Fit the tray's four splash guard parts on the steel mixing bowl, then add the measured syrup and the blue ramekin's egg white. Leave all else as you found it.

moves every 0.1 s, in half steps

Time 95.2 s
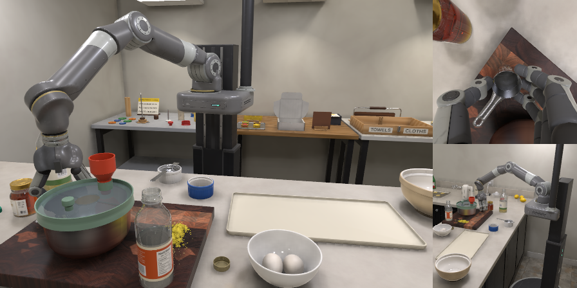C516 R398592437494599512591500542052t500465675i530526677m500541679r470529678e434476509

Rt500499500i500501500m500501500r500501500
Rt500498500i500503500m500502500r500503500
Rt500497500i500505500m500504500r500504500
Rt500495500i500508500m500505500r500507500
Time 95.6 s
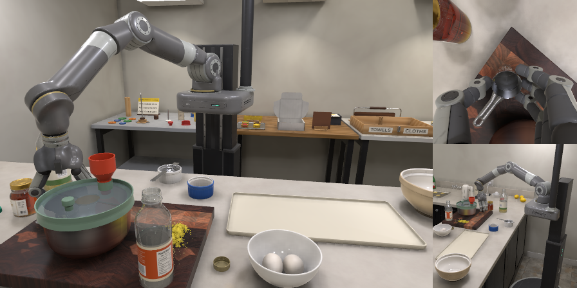C516 R398593437494599512591500542058t500462676i530529677m500544679r470532678e434476509

Rt500486500i500519501m500512499r500516500
Rt500479500i500525501m500518499r500523500
Rt500474500i500529501m500523499r500527500
Ri500521500m500515499r500520500
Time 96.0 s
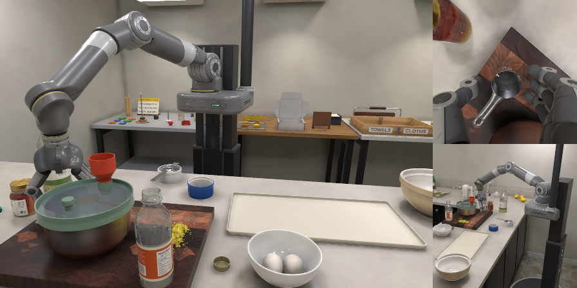C516 R398592437494599512591500542102t500440676i530558679m500565679r470558678e434476509

Rm500506500
Rm500499500
Rm500498500
hold
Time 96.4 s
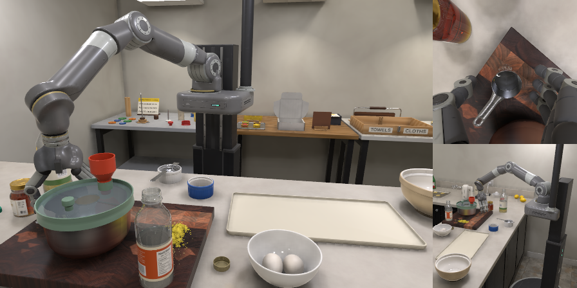C516 R398592437494599512591500542110t500433676i530565678m500566678r470565678e434476509

hold
hold
R500492500
R500472500
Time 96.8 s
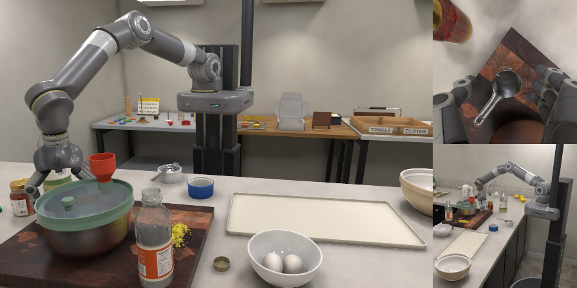C516 R398591437494599512591500542110t500432676i530565678m500566678r470565678e434476509

R504450501500502500500
R514428507500508498500
R531424514501518496500
R559452529503536493500
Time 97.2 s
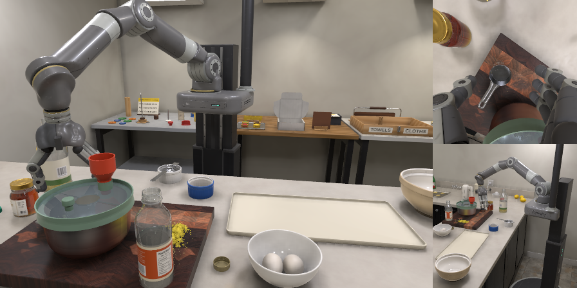C516 R402578438496599512593499536110t500432676i530565678m500566678r470565678e436465513

R581486541504550491500
R588504544504552491500
R590508545506552491500
R590508545508552490500
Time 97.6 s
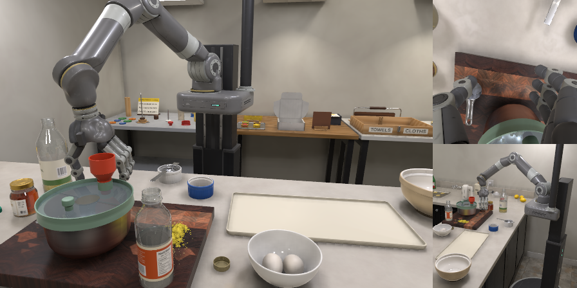C516 R424577449509599515599492492110t500432676i530565678m500566678r470565678e440455517

R590506545508552490500
R592504545510550490500
R592502543511546492500
R590500543513544491500
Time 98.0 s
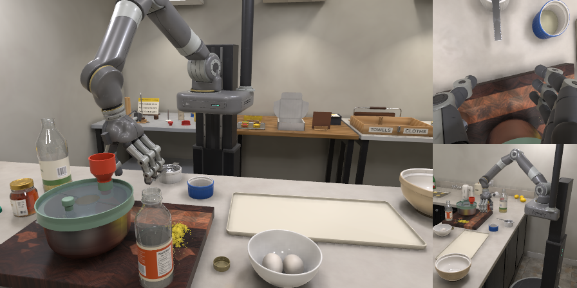C516 R442578458519597516591489460110t500432676i530565678m500566678r470565678e445447520

R590500545513544491500
R590498545513542493500
R592496543515540493500
R592496543515538493500
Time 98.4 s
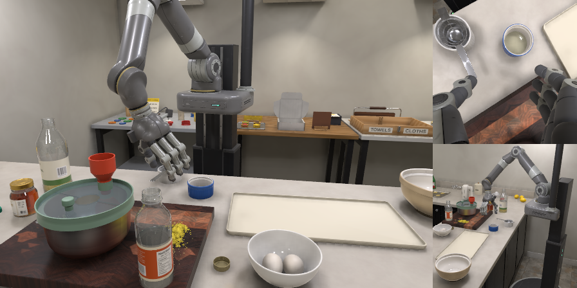C516 R462578468529594518572491431110t500432676i530565678m500566678r470565678e451441523

R590498543515538493500
R588496544515538493500
R581496541515534495500
R563498532513526495500
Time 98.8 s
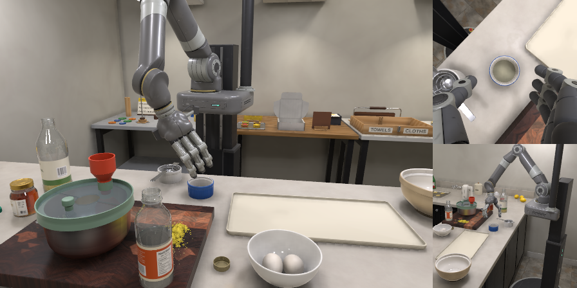C516 R484577478538590519547498412110t500432676i530565678m500566678r470565678e456436525

R543500520509518496500
R520500508
R505500503502502498500
hold
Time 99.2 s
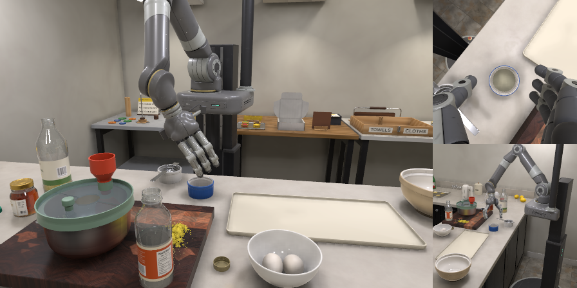C516 R488577480541589519542500409110t500432676i530565678m500566678r470565678e458435525

hold
R500502500
R500520500
R502542500
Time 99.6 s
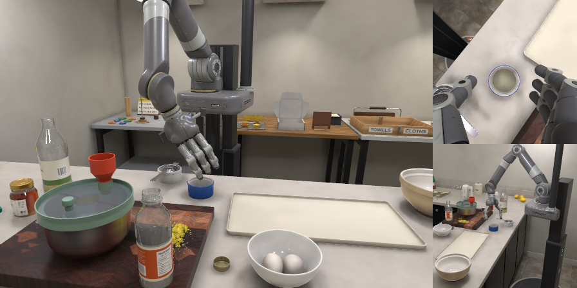C516 R488580480541589519542500409110t500432676i530565678m500566678r470565678e457436524

R502558500
R502564502
R500556502498500500500
R500546500
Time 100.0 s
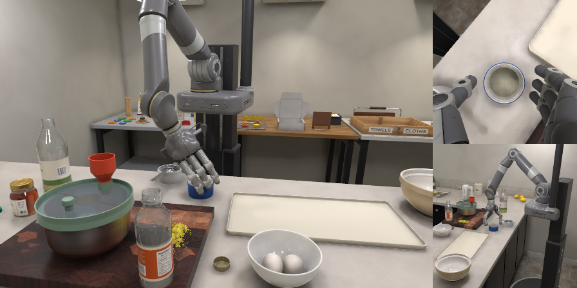C516 R488593480541589519542500409110t500432676i530565678m500566678r470565678e454445517

R500540500
R500534500
R500520500
hold
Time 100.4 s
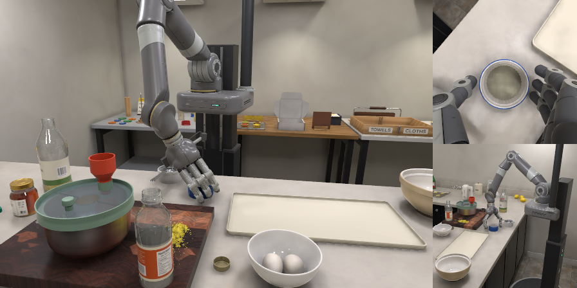C516 R488599480541589519542500409110t500432676i530565678m500566678r470565678e452450513

hold
hold
hold
Rt500508500i500493500m500493500r500492500
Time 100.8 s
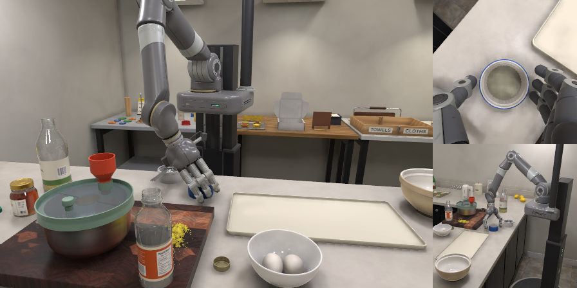C516 R488599480541589519542500409110t500433676i530565678m500566678r470565678e452450513

Rt500513500i500488500m500488500r500488500
Ri500488500m500488500r500488500
Ri500488500m500488500r500488500
Rt500504500i500489500m500489500r500490500
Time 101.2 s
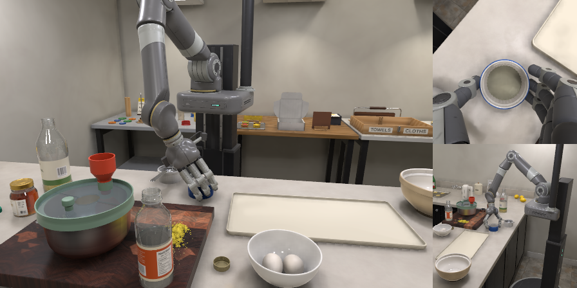C516 R488599480541589519542500409086t500443676i530550678m500552678r470550678e452450513

Rt500492500i500495500m500500499r500495500
Rt500496500i500501500m500500499r500500501
Rt500504500i500499500m500497500r500498500
Rt500515499i500493499m500491500r500493499
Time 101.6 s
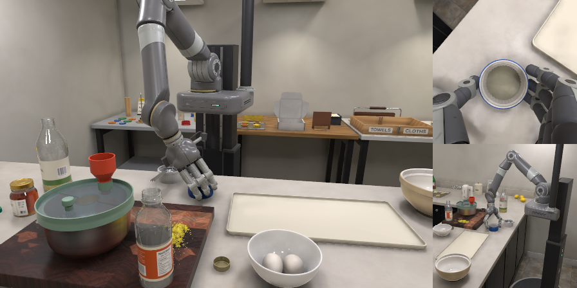C516 R488599480541589519542500409088t500440676i530548678m500551678r470547679e452450513

Rt500520499i500490499m500489500r500490499
Rm500489499r500492499
Rt500518498i500489499m500484499r500491499
Rt500518498
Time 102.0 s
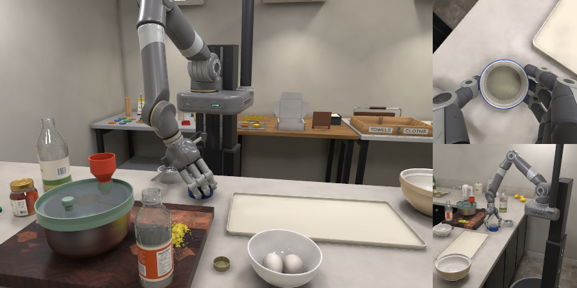C516 R488599480541589519542500409082t500445676i530544678m500550678r470542678e452450513

hold
R500490500i500491499
R500474500
R498450498
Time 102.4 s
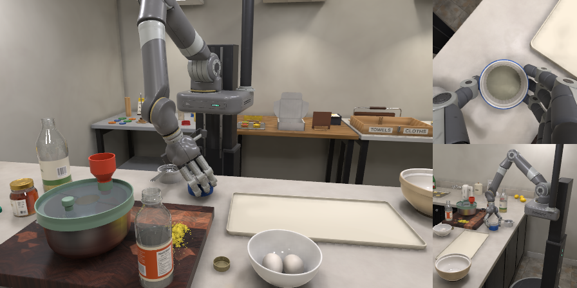C516 R488596480541589519542500409082t500445676i530543678m500550678r470541678e453448515

R496428499
R486414491500504500500
R469412478502512500500
R453416467502518500500
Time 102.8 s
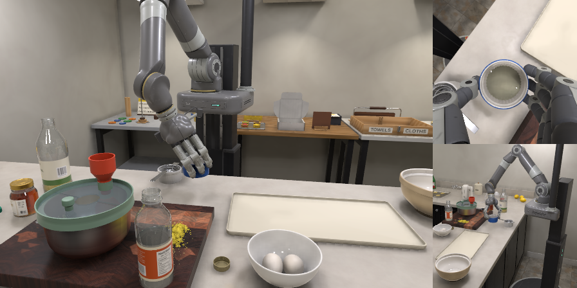C516 R484576477542589516536500407082t500445676i530543678m500550678r470541678e455437524

R441424459500520498500
R438430455500522498500
R438430453502524500500
R438430453502524500500
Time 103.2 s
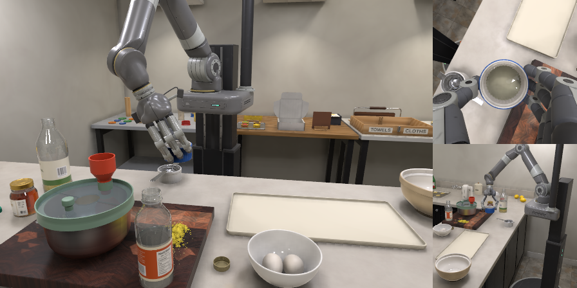C516 R472562468544589510522500402082t500445676i530543678m500550678r470541678e455432531

R438430453500524500500
R436430454500524500500
R438430453500524500500
R435436452500526500500
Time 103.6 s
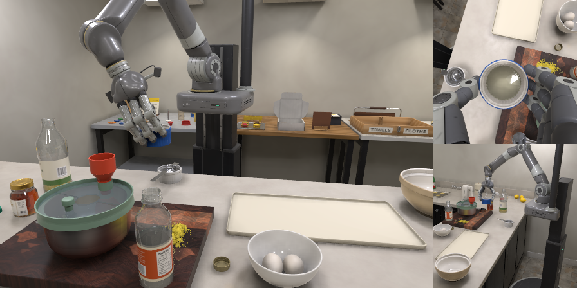C516 R456545456545589500500500400082t500445676i530543678m500550678r470541678e454430534

R432444446500528500500
R431458440500530500500
R428474433498534500500
R429490428498536500500
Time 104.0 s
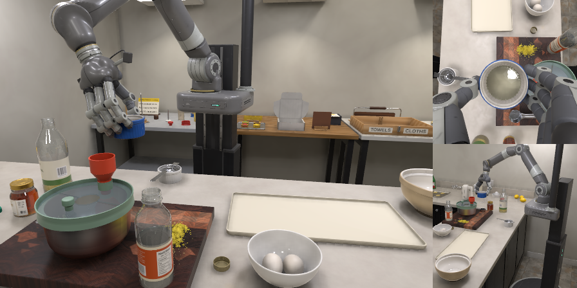C516 R442537444544589491479500402082t500445676i530543678m500550678r470541678e450434531

R429504428500538500500
R435514429498538500500
R440518434498534500500
R451516447498528500500
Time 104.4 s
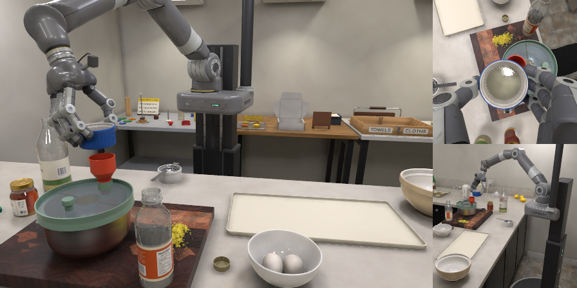C516 R426540427540589479451501413082t500445676i530543678m500550678r470541678e445444523

R464512460498522500500
R478506474498514500500
R492502489
R500500498498502502500
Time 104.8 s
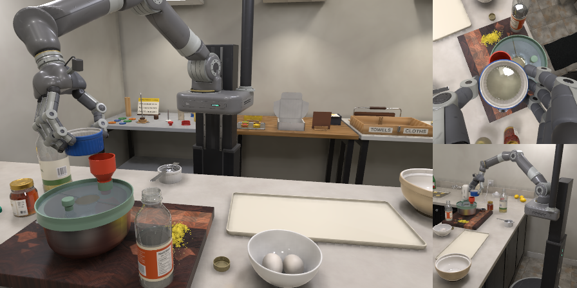C516 R422541422538589475444501417082t500445676i530543678m500550678r470541678e443449520

hold
hold
hold
hold
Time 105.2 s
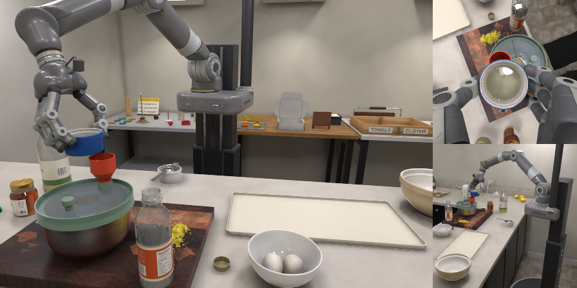C516 R422541422537589475444500417082t500445676i530543678m500550678r470541678e444448520

hold
R500490500505500517500
R502482500511500535500
R509476496518500548500
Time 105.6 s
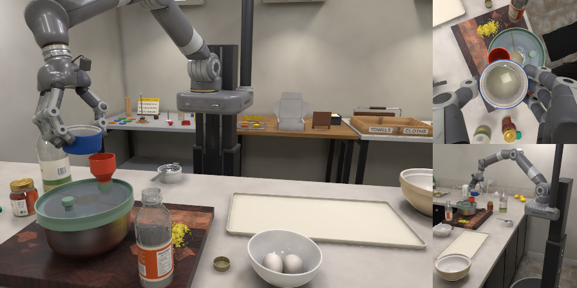C516 R422540422522595480444495417082t500445676i530543678m500550678r470541678e449445519

R511478496521500557500
R513482493522500561500
R515488493522500561500
R517496493521500557500
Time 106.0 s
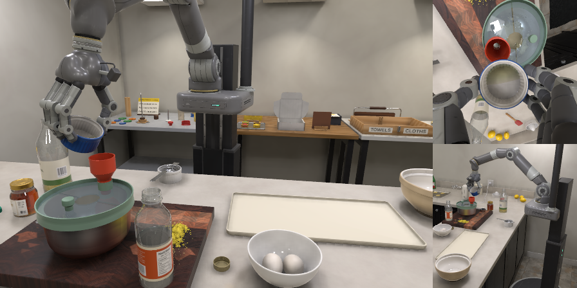C516 R423537421484599494447486416082t500445676i530543678m500550678r470541678e470442513

R517504493518500551500
R515506493517500546500
R515504495516500540500
R515502495514500538500
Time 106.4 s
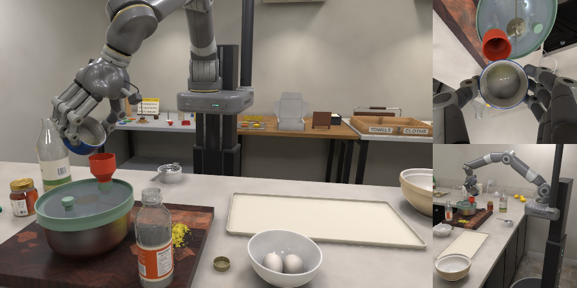C516 R427538420450586507454480414082t500445676i530543678m500550678r470541678e487447506

R515502495513500536500
R515500495513500534500
R515500493513500534500
R517500493513500536500
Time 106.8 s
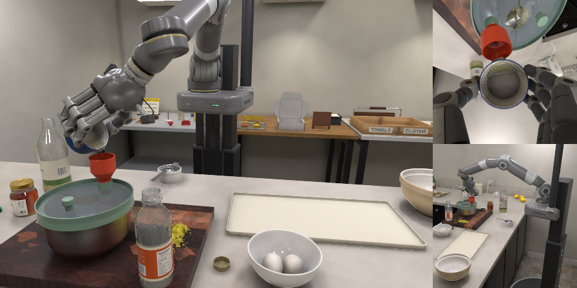C516 R429538419429569514459477412082t500445676i530543678m500550678r470541678e499456501

R517500495513498536500
R517502495513500534500
R515502495513500534500
R515504493513500534500
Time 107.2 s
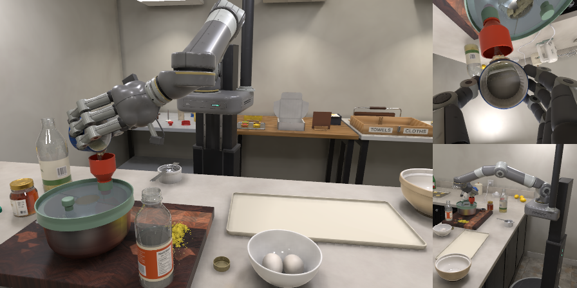C516 R433538417414547519466475409082t500445676i530543678m500550678r470541678e509470496

R517504495513500534500
R517504495513500534500
R515502495513500534500
R515504495512500532500
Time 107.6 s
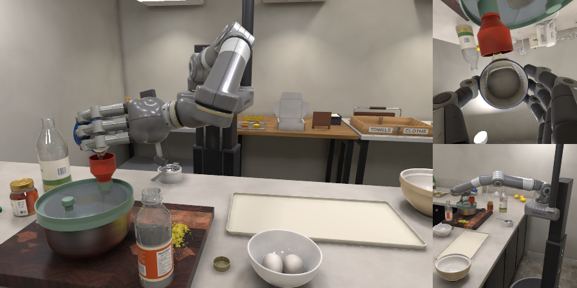C516 R436538416405522523472476407082t500445676i530543678m500550678r470541678e516486492

R513506495512500532500
R513506495513500534500
R511506496512500530500
R506504499508500519500
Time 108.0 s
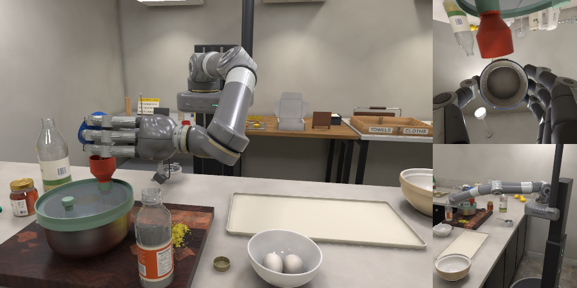C516 R439539415403499523477479405082t500445676i530543678m500550678r470541678e518504491

hold
hold
hold
R500500500
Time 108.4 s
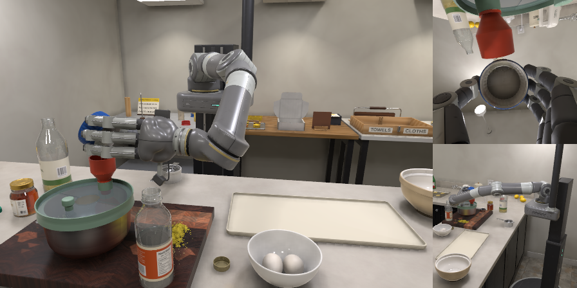C516 R439539415403497524478479405082t500445676i530543678m500550678r470541678e518506491

hold
hold
hold
hold
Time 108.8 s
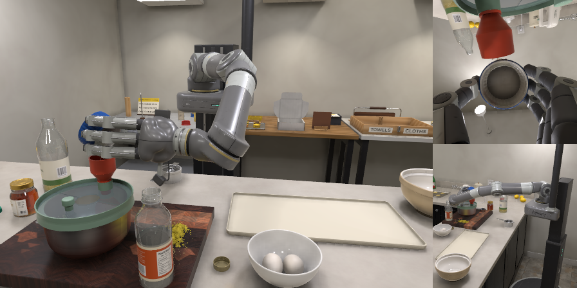C516 R439539415403497524478479405082t500445676i530543678m500550678r470541678e518506491

hold
hold
hold
hold
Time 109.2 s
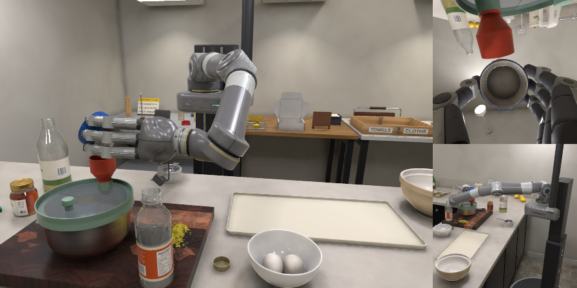C516 R439539415403497524478479405082t500445676i530543678m500550678r470541678e518506491

hold
hold
hold
hold
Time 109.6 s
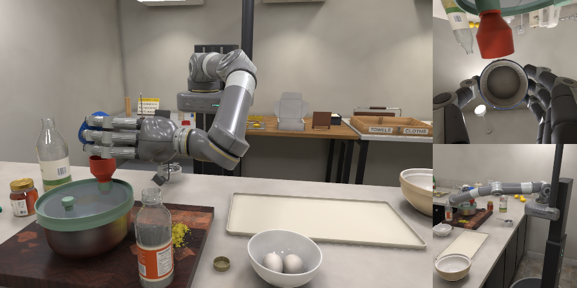C516 R439539415403497524478479405082t500445676i530543678m500550678r470541678e518506491

hold
hold
hold
hold
